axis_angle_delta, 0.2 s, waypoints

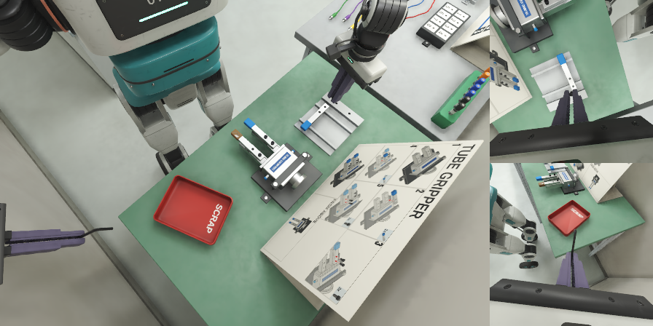R 404 -364 142, 16 55 -82, 96 -28 0, 4. L 374 345 87, 0 -1 -100, -100 0 0, 8. Base. Camera 605 -102 703, -28 20 -94, 51 86 3

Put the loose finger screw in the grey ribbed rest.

right position: 0.0 0.0 -0.1; rotation: -0.86 0.50 -0.13 0.1; gripper: 0.0
left position: -0.1 3.1 -1.1; rotation: 0.05 0.00 -1.00 15.6; gripper: 0.0
base: 0.0 0.0 0.0
